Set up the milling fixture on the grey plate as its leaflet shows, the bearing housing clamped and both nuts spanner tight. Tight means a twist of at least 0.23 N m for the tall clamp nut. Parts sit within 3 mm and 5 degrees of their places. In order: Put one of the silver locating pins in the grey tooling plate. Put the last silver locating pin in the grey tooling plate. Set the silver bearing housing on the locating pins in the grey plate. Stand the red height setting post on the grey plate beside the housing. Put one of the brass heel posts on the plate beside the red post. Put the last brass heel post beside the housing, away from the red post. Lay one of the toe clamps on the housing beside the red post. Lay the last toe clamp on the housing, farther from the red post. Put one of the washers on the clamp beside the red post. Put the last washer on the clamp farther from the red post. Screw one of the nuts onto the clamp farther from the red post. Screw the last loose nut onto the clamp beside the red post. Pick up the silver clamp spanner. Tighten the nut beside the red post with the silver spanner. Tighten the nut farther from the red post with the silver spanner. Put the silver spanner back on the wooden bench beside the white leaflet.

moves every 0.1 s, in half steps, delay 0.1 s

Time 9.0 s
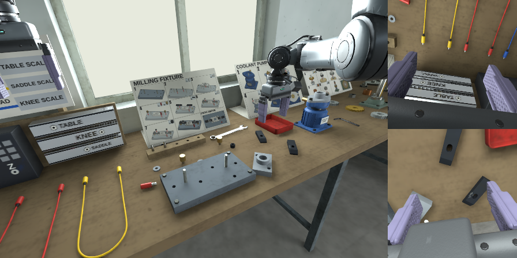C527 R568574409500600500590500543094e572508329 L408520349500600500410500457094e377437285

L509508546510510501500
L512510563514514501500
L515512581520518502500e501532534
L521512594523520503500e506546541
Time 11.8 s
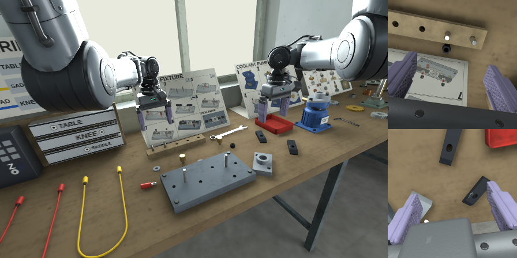C527 R569574409500600500590500543094e572508329 L459575406499600501410500457094e456509318

hold
hold
L500500500500516500460
L500500500500532500460
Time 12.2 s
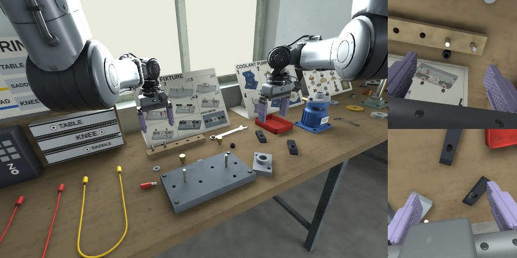C527 R569574409500600500590500543094e572508329 L459575405500600500408500462094e457509318

L497502499500532500460
L499502498500526500500
L500500500500516500460
L501500502500506500467
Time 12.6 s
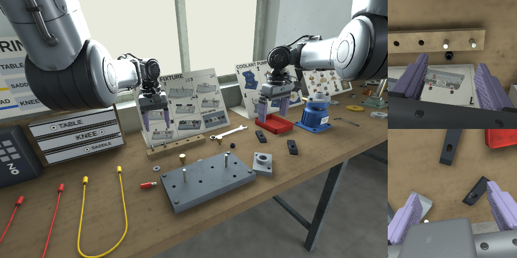C527 R568574409500600500590500543094e572508329 L459575405500600500402500480058e456509319

hold
hold
hold
hold
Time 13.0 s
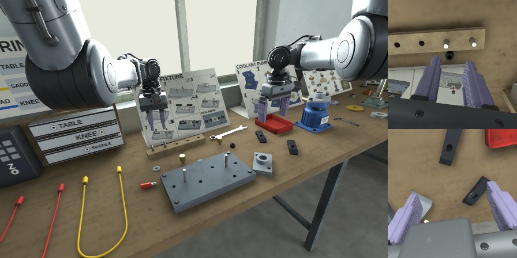C527 R568574409500600500590500543094e572508329 L459576405500600500402500481032e456509319

L503516498
L511536496
L513548495
L513550495501500502500
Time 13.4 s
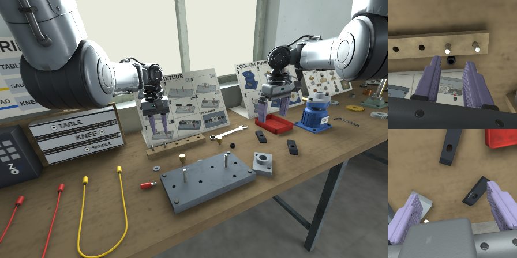C527 R568574409500600500590500543094e572508329 L461582405500600500402500481032e453509320

L511548496
L505544497
L502536499
L500528500
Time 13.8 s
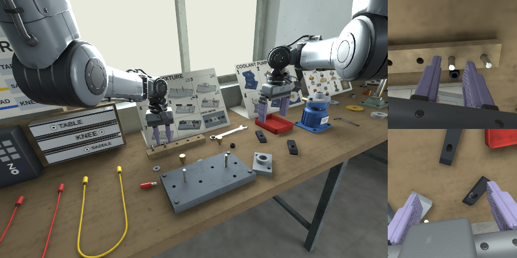C527 R568574409500600500590500543094e572508329 L462592404499600500402499481032e450508322

L500516500
hold
hold
L500500500500500500468
hold
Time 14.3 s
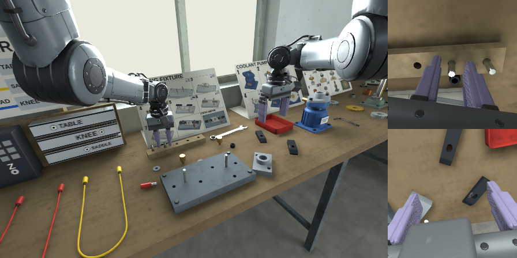C527 R569574409500600500590500543094e572508329 L462594404499600500402499481032e449508322

L500500500
hold
hold
hold
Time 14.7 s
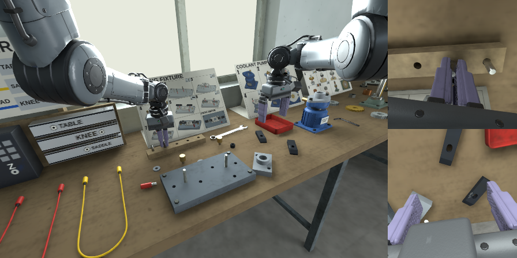C527 R569574409500600500590500543094e572508329 L462594404499600500402499481008e449508322

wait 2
L502476499
L504452495
L519452473499504498500
L536464446499508498500
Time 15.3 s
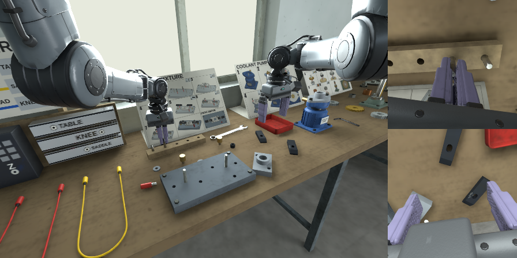C527 R568574409500600500590500543094e572508329 L463587403500600501402500481008e452509317

L549482429500510500500
L552494423498510501500
L554500422498510501500
L555502424499512498500
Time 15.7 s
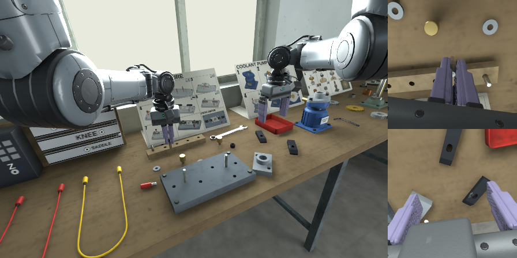C527 R568574409500600500590500543094e572508329 L474584388499600500401499489008e454511302

L554502422499512498500
L554500422500512500500
L554500422500512500500
L554500422500512500500
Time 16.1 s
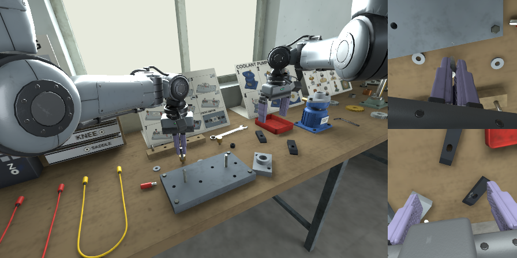C527 R568574409500600500590500543094e572508329 L486584370500600500400500498008e450510290

L550500427499510498500
L544502432499510498500
L533508453
L517514474500504500500
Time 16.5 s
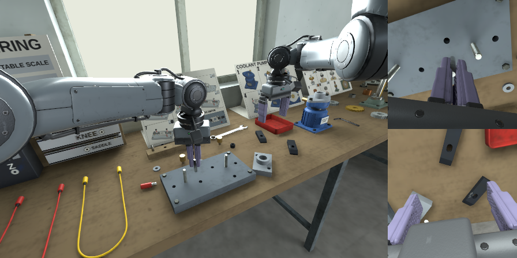C527 R569574409500600500590500543094e572508329 L496584355500600500400500506008e444509286

L508510490
hold
hold
hold
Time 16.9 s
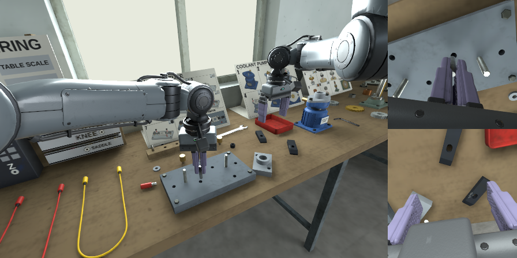C527 R568574409500600500590500543094e572508329 L498586353500600500400500507008e443509286

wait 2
L498504501
L498508501
L497510502
L497510502
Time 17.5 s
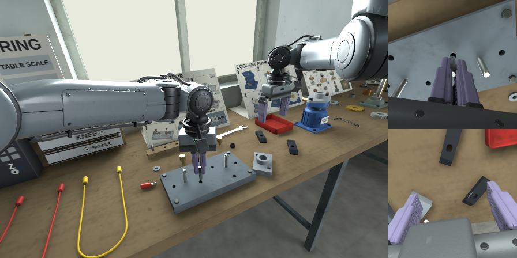C527 R568574409500600500590500543094e572508329 L498587353500600500400500507008e443509287

L498512501
L500512500
L499510498
L500510500
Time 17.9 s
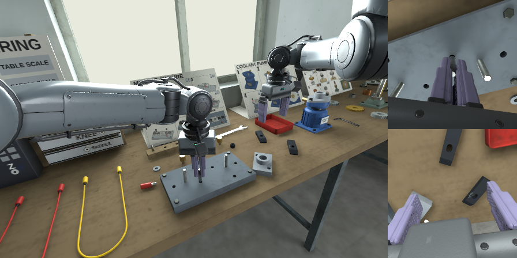C527 R568574409500600500590500543094e572508329 L497590353500600500400500507008e442509288

L500512500
L500512500
L500510500
L500510500e494500513
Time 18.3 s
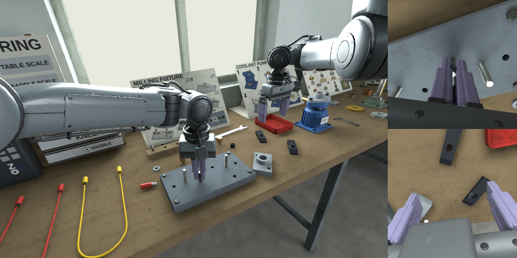C527 R569574409500600500590500543094e572508329 L497592353500600500400500507008e442509289

L500510500
L498510501
L500506500
hold
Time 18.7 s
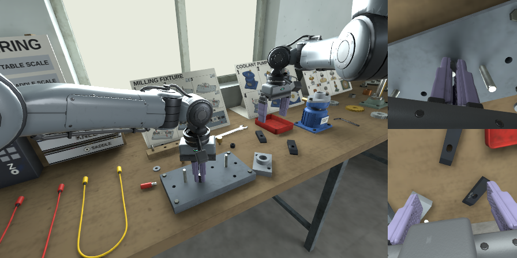C527 R568574409500600500590500543094e572508329 L497594353500600500400500507008e441509291

hold
L500500500
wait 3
L500500500500500500514
L500500500500500500512
hold
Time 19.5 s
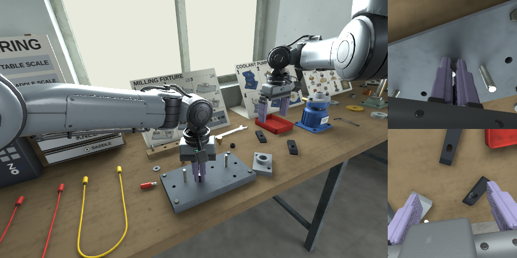C527 R568574409500600500590500543094e572508329 L497594353500600500400500507008e441509291

hold
hold
L500484500
L498456501500500500509
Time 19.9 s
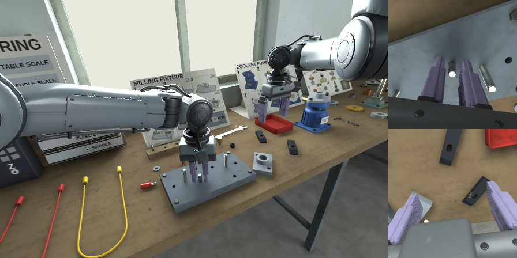C527 R568574409500600500590500543094e572508329 L497592353500600500400500507020e441509290

L492434510500502500500
L478420522500506500500
L458436543500514500500
L439468562501522502500
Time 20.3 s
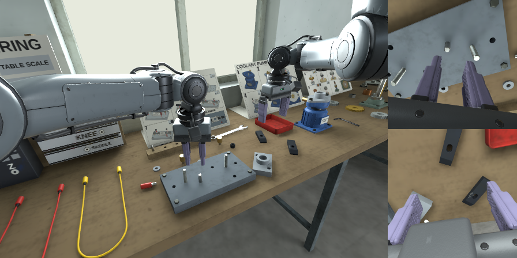C527 R569574409500600500590500543094e572508329 L492577358501600500401501512031e449509282

L425490574499524503500
L423498578498524501500
L426500576500526500500
L425500577501526502500
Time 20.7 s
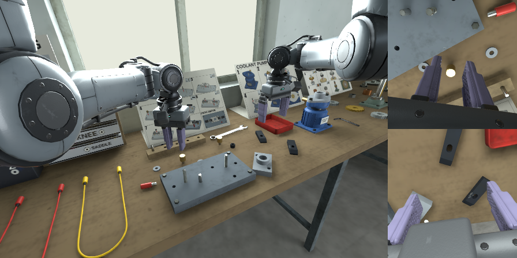C527 R569574409500600500590500543094e572508329 L476576375500600500405500531031e458511291

L422500576501524502500
L425498577500524500500
L427500573500524500500
L431504571500522500500
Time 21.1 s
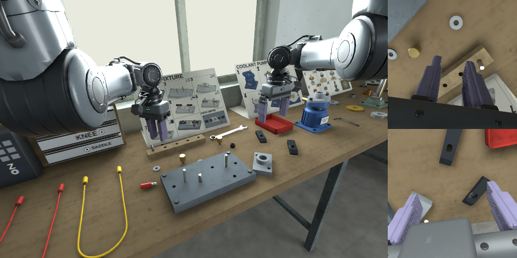C527 R569574409500600500590500543094e572508329 L459576391500600500413500549031e456511308

L447514552501518502500
L472528528
L491530508500502500500e462492515
hold
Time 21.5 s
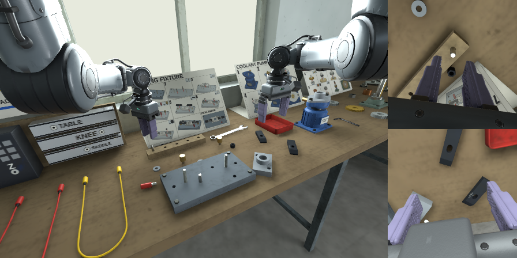C527 R568574409500600500590500543094e572508329 L451581399500600500417500556031e447509317

hold
L501500497
hold
hold
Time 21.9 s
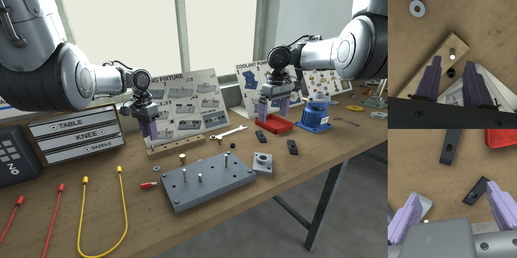C527 R569574409500600500590500543094e572508329 L451581399500600500417500556031e447509317

L500518500
L500536500
L498542501
L498540501
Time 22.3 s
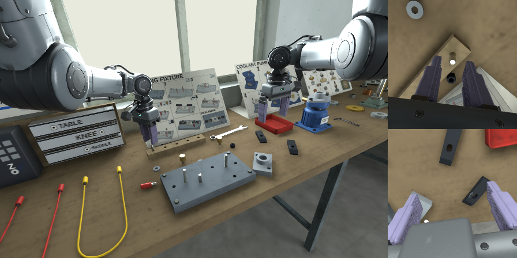C527 R568574409500600500590500543094e572508329 L451588399500600500417500556031e443508318

L500536500
L500528500
L499516498
hold
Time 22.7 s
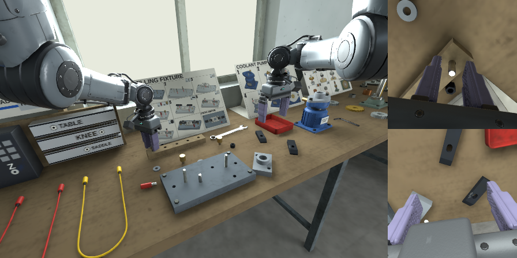C527 R569574409500600500590500543094e572508329 L451594399500600500417500556031e441507319

hold
L501500502500502500468
hold
hold
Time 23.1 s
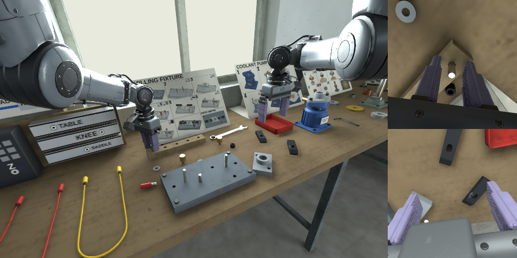C527 R569574409500600500590500543094e572508329 L451594399500600500417500556031e441507319

hold
hold
hold
hold
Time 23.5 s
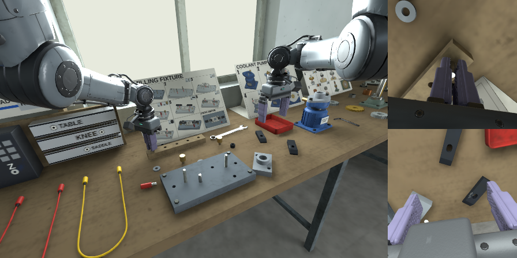C527 R568574409500600500590500543094e572508329 L451594399500600500417500556009e441507320

hold
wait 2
L502474499
L507450496500498500500
L529448483
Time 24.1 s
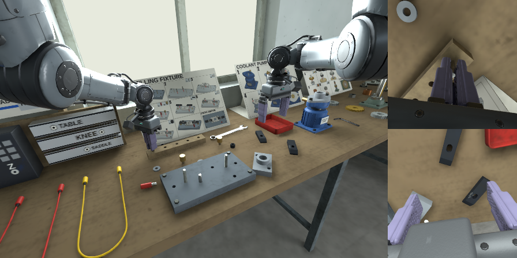C527 R568574409500600500590500543094e572508329 L451590399500600500417500556008e443508317

L556460469
L578480459
L584494453
L588500453
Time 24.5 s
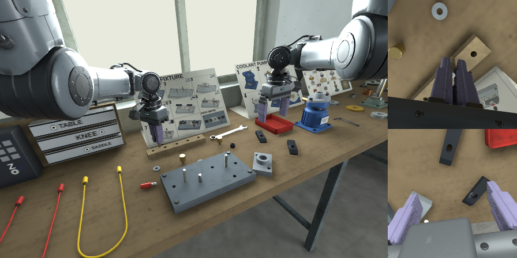C527 R569574409500600500590500543094e572508329 L465583392500600500417500556008e450510309

L588500453
L586500454
L586500454
L586500454500500500500
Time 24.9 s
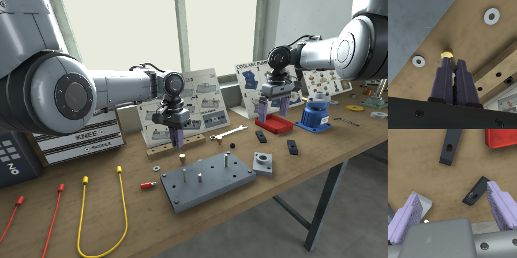C527 R568574409500600500590500543094e572508329 L484583381500600500417500556008e453511302

L586500454
L583502456
L574504461
L548514474
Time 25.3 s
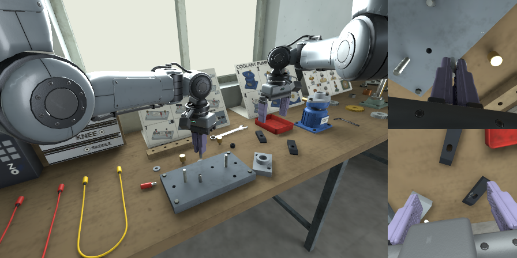C527 R569574409500600500590500543094e572508329 L501583372499600500417499556008e453511301

L522524487
L507518496
hold
hold
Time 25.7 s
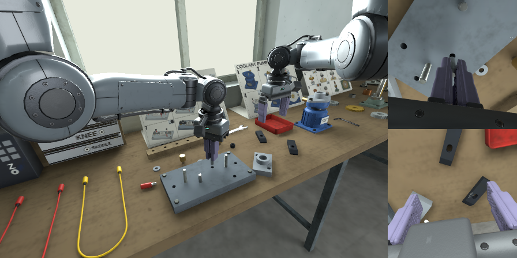C527 R568574409500600500590500543094e572508329 L508587369500600500417500555008e453511303

hold
L498502501
L498508501
L500510500
L499512498
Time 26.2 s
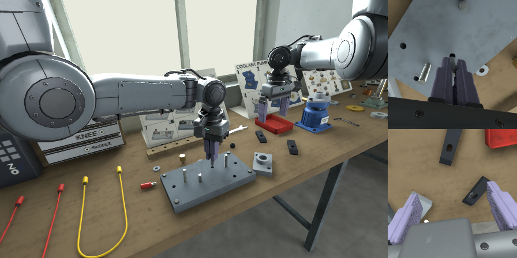C527 R568574409500600500590500543094e572508329 L507588369500600500417500556008e452511304

L500512500
L500510500
L500510500
L500512500
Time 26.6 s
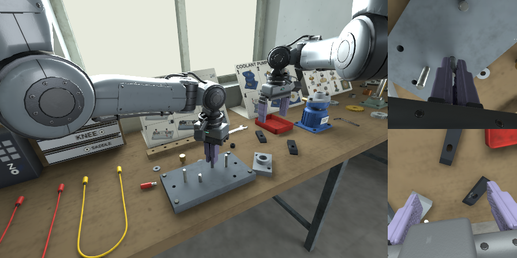C527 R568574409500600500590500543094e572508329 L508590369500600500417500556008e452511304

L500512500
L500510500
L500510500
L500510500
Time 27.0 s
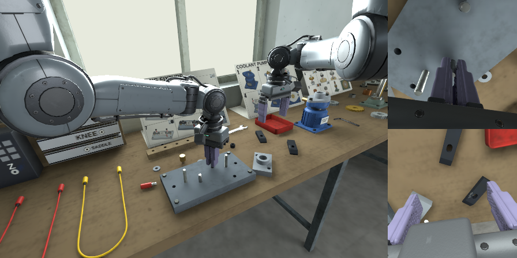C527 R569574409500600500590500543094e572508329 L507593369500600500417500556008e451511306

L500510500
hold
hold
L500500500
hold
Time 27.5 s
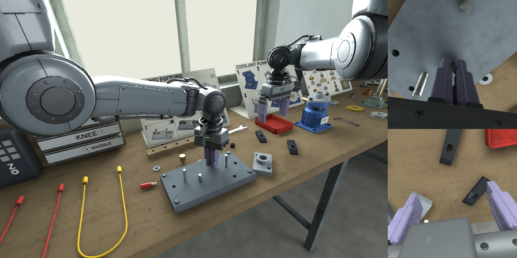C527 R569574409500600500590500543094e572508329 L507594369500600500417500556008e451511306

hold
hold
hold
L500500500500500500514
L500500500500500500512
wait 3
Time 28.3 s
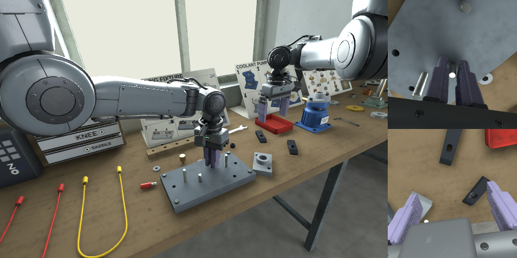C527 R568574409500600500590500543094e572508329 L507594369500600500417500556021e451511306

hold
R494504490500506500486 L500486500
R485510471500520500500 L500462500
R474516448500534500500 L482450492500494500520
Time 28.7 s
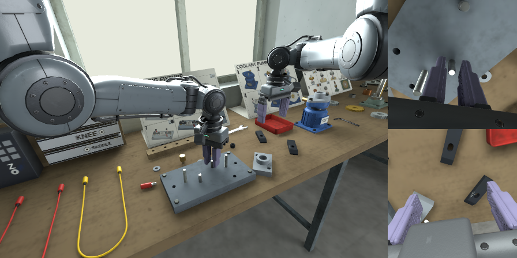C527 R567575406500600500593500537094e576507325 L507590369500600500417500556020e452511304

R467522431500546500500 L447454480500484500500
R458526420500552500500 L417468470500478500500
R457526419500552500500 L405484465500474500500
R460524421501550502500 L402492467500472500500
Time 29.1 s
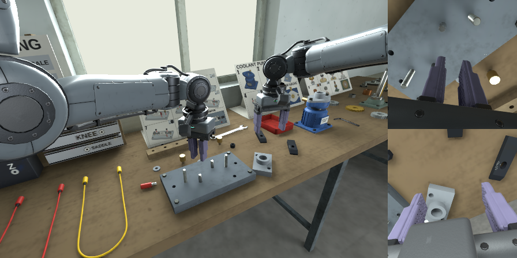C527 R559580390501600500600499500080e598499317 L492582363500600500409500542036e448510288

R463522425501548502500 L401494466500470500500
R470518437501540502500 L401496466500470500500
R478514455500530500500 L401496466498472501500
R488508475500518500500 L402494467498472501500
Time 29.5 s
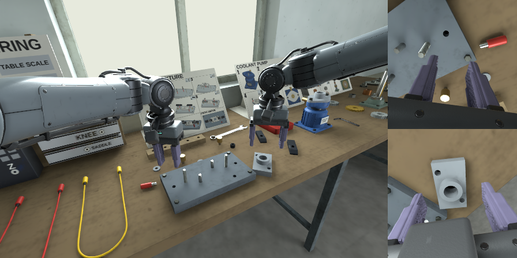C527 R552584377500600500596500472080e609494317 L473581356501600500403501523040e448507276

L402492467501472502500
L404494466501472502500
R500500500 L402494467500472500500e545494483
L402494467500472500500e554500501
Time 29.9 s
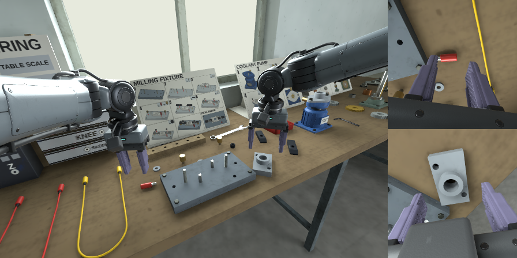C527 R551585375500600500594500467080e611493318 L448580348501600501400501499040e459504265

L401494466498472501500e558506515
L404494466498472501500e555510530
L407492469499472503500e543512545
L420494475499476503500e527514547
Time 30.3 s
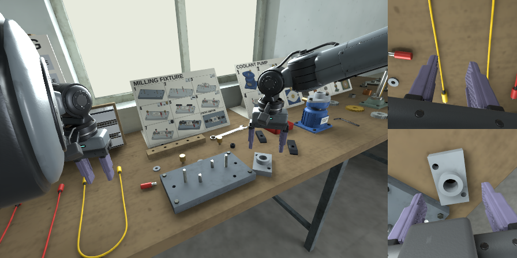C527 R551585375500600500594500467080e611493318 L427578340500600501402501478040e472506271

L442496481500484500500e514510540
L466498490500490500500e504506526
L485498497
hold
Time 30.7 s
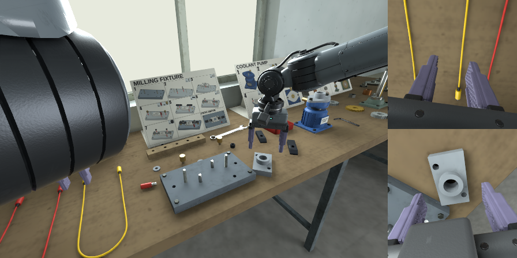C527 R551585375500600500594500467080e611493318 L418578337501600501405501469040e474508278

hold
hold
R497524499500502500500
R495548499
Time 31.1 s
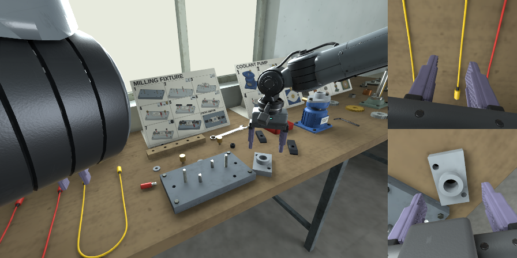C527 R551585375500600500594500466080e611493318 L418578337500600501405500470040e474508278

R493554500501502502500
R497552499
R499546498e493512520
R500538500
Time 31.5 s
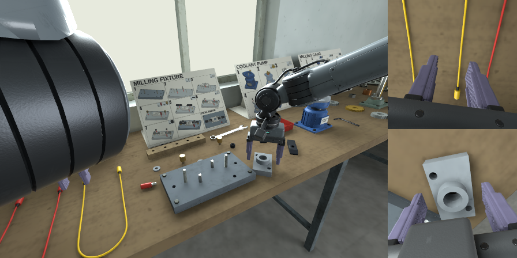C527 R550598374500600500594500465080e609497323 L418578337500600500405500470040e474508278

R501522502
hold
hold
R500500500500500500460
R500500500500500500460
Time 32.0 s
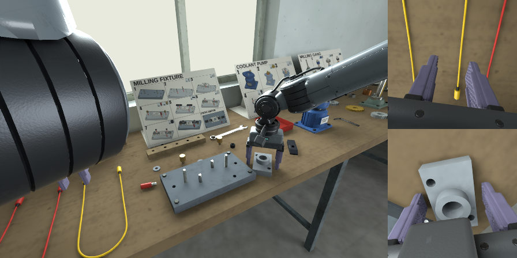C527 R551601374500600500594500465080e608498324 L418578337500600500405500470040e474508278

R500500500500500500460
hold
R500500500500500500460
R500500500500500500460
R500500500500500500490
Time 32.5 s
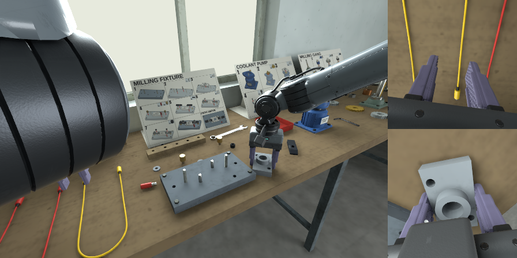C527 R550601374500600500594500465058e608498324 L418578337500600500405500470040e474508278

R500500500500500500490
R500500500500500500490
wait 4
R500470500
R497438499
R489418497500504500500
R475410494500510500500
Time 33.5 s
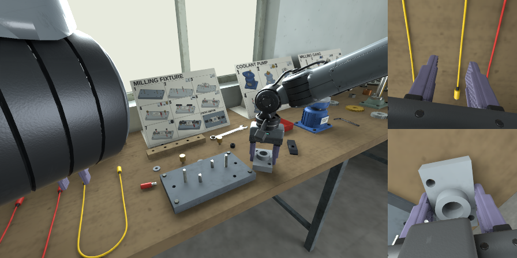C527 R550592374500600500594500465058e611495321 L418578337500600500405500470040e474508278

R442434485500524500500
R412466477500540500500
R400486476500546500500
R400496473500546500500
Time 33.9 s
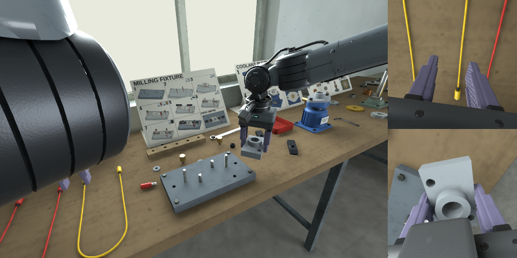C527 R536580370500600500583500444058e610499331 L418578337500600500405500470040e474508278

R399500471500546500500
R397498470500548500500
R399500471498546501500
R410506474498540501500
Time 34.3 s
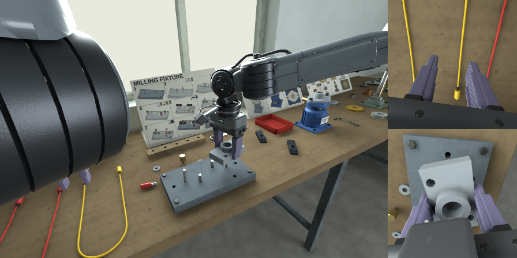C527 R516581365500600501561500421058e599506343 L418578337500600500405500470040e474508278

R443520482500526500500e445514502
R475528494500512500500e472504488
R495520499
hold
